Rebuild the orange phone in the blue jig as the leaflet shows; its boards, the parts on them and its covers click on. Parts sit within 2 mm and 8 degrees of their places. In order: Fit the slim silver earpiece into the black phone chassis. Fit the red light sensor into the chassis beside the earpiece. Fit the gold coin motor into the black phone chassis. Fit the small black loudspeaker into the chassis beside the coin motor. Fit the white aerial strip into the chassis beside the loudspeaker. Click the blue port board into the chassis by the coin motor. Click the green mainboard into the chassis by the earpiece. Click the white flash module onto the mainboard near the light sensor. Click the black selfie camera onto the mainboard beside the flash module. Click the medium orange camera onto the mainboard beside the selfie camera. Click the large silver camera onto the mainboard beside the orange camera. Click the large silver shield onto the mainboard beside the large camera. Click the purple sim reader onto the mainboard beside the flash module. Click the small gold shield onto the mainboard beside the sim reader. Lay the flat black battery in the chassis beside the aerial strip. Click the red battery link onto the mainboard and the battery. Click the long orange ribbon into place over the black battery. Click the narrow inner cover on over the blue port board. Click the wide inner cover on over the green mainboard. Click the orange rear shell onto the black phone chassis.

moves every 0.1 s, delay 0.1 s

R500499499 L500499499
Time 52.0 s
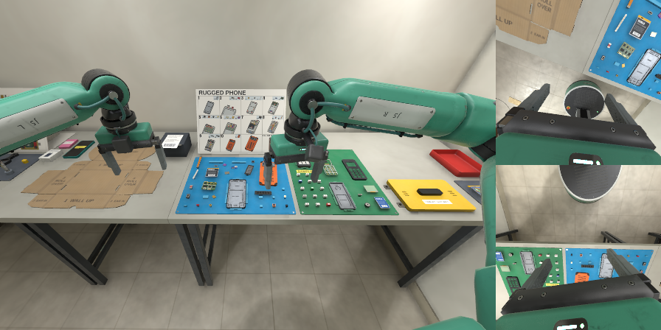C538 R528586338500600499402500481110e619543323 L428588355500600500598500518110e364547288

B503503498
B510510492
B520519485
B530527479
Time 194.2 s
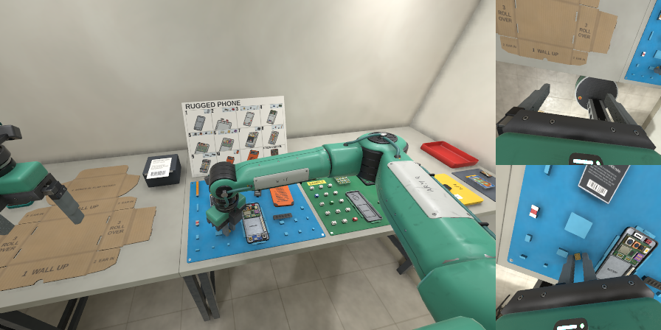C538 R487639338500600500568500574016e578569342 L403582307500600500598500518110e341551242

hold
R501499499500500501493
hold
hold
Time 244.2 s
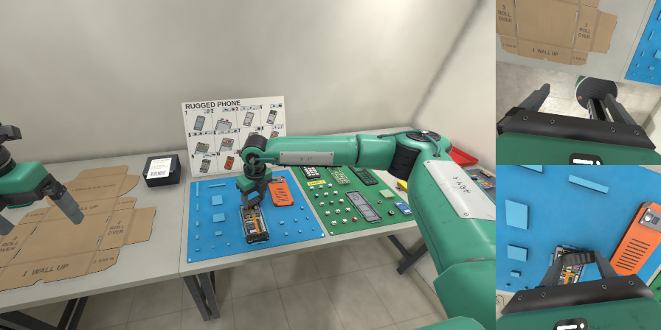C538 R507634362500600500585500553063e595565338 L403582307500600500598500518110e340551242

R497502483500522500500
R498504489500514500500
R500505494500507500500
R501503498500503501500e500500500
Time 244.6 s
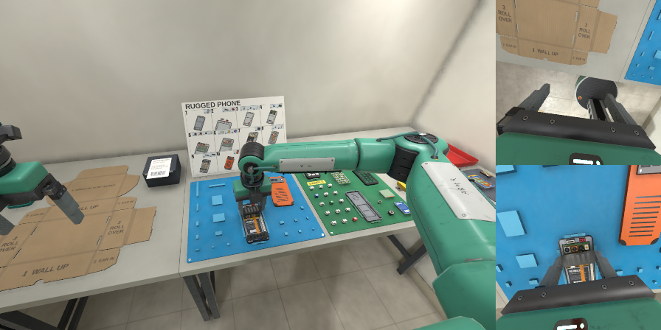C538 R505635355501600500598499522063e595567338 L403582307500600500598500518110e340551242

R501501499
hold
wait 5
R501500499
R501501499
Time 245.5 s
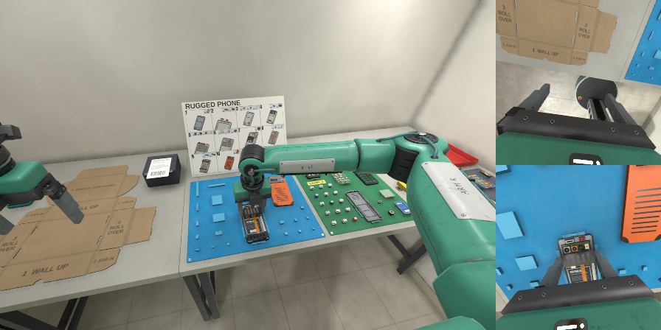C538 R505636355500600500598500519063e595566338 L403582307500600500598500518110e340551242

R501502499
R501502500
hold
R501500500500500500510
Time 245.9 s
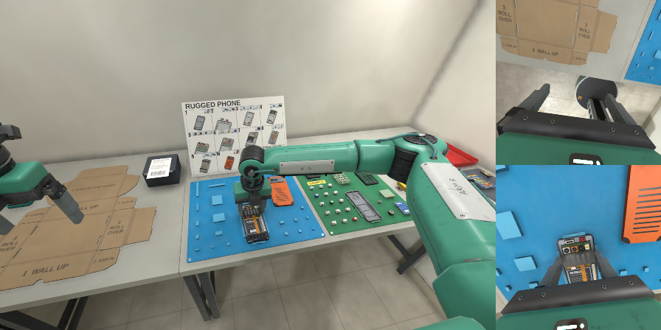C538 R505637355500600500598500519063e595567338 L403582307500600500598500518110e340551242

R501499500500500500504
hold
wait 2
R501498499
R501496499
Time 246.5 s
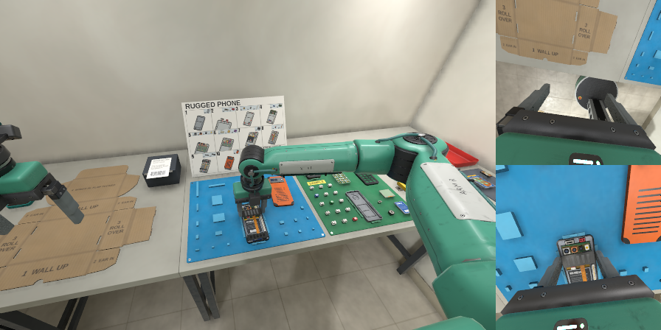C538 R505637355500600500598500519067e595567338 L403582307500600500598500518110e340551242

R501495499
R501496499500500500507
R501497499
hold
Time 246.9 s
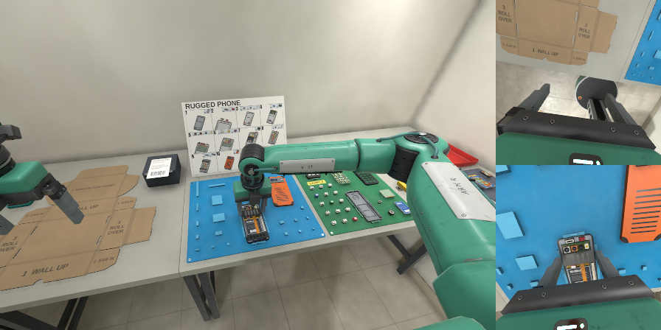C538 R505636355500600500598500519074e595566338 L403582307500600500598500518110e340551242

hold
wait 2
R500499499500500500460
R500499499500500500460
R501499499500500500460
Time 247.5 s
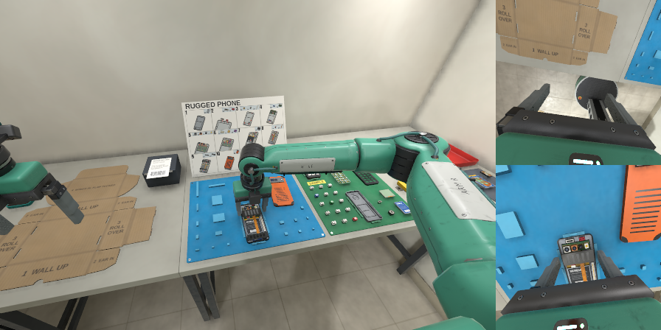C538 R505635355500600500598500519073e595566338 L403582307500600500598500518110e340551242

R501500500500500500460
R501500500500500500468
R501499499
hold
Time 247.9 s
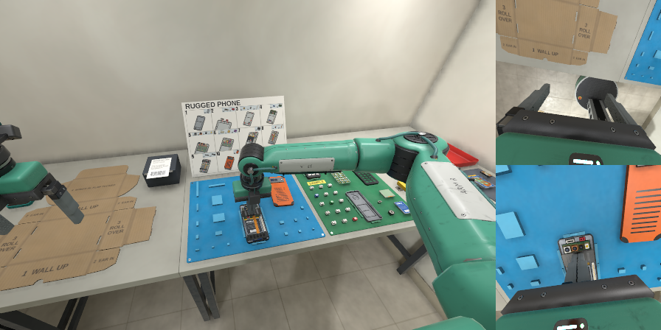C538 R505636355500600500598500519000e595566338 L403582307500600500598500518110e340551242

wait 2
R501500499
R501501499
R501502499
hold
